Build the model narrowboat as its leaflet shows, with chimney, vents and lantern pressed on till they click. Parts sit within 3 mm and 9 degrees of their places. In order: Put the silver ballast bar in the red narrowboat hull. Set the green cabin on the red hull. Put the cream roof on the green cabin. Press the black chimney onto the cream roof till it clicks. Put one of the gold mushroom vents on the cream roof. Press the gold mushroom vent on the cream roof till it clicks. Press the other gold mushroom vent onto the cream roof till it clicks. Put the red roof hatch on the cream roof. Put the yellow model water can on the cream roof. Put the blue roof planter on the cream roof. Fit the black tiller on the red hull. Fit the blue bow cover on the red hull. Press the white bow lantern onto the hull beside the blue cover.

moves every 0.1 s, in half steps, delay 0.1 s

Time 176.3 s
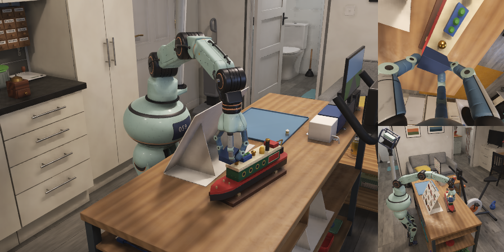C521 R532639534503600495569494428040t500448647i513509650m487509650e500566618

R493556488
R496544494
R500524498
R500510500
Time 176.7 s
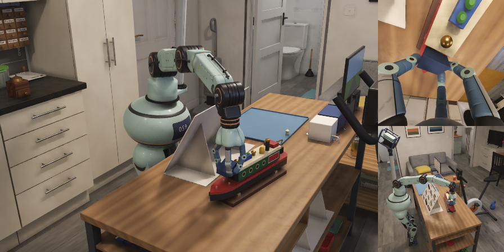C521 R531648532502600496569495428040t500448647i513509650m487509650e500573615

hold
R500500500
hold
R500502500
R500518500502500498500
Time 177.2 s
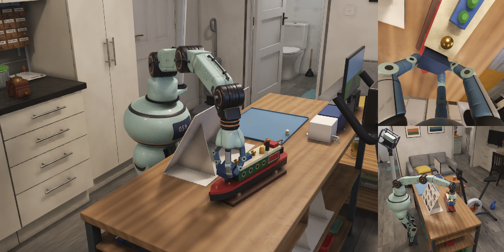C521 R531649532502600495569495428040t500448647i513509650m487509650e500573615

R500534500502498496500
R500530500
R500516500
R500512500
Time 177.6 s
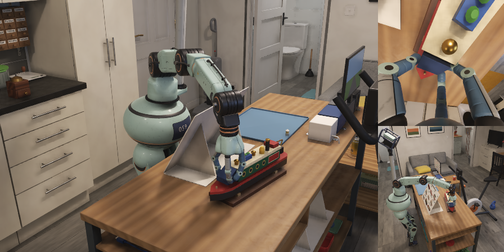C521 R531654532504600497569495428040t500448647i513509650m487509650e500575615

R500512500
R500510500
R500506500
hold
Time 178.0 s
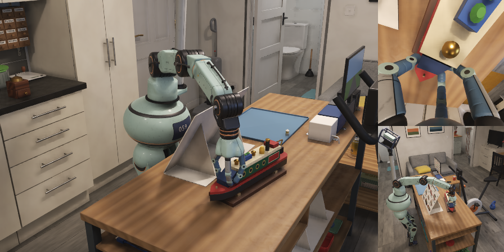C521 R532656532504600496569495428040t500448647i513509650m487509650e500577614

hold
Rt500491499i503502500m497502500
hold
Rt500491499
Rt500496500i504502500m496502500
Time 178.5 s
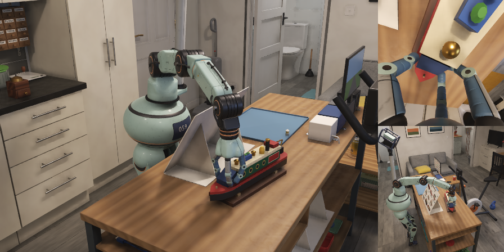C521 R532657532504600497569495428048t500440646i515510650m485510650e500577614

R500500500t500499501i503501500m497501500
Rt500502501i503501500m497501500
Ri503501500m497501500
Ri503501499m497501499
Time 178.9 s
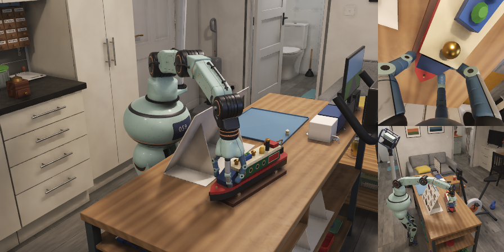C521 R532657532504600497569495428054t500439646i518512650m482512650e500577614

Ri503501499m497501499
Ri503501499m497501499
Ri503501499m497501499
Rm499500499
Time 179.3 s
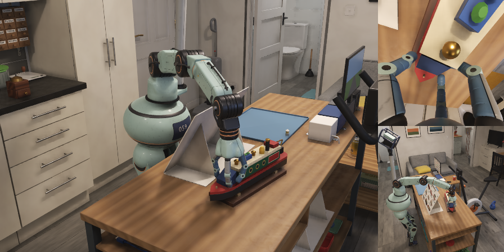C521 R532657532504600497569495428057t500440647i521513649m479513649e500577614

R500498500i501500499
R500484500i499499499m501499499
R500470500i499499499
R500460500
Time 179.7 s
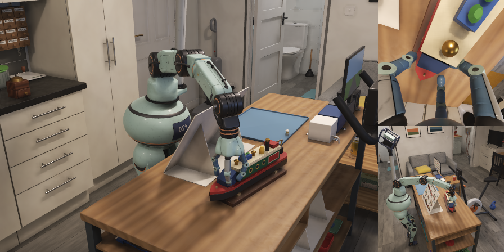C521 R532653532504600496569495428058t500440647i522513647m478512647e500575615

R500462500
R500476500
hold
hold
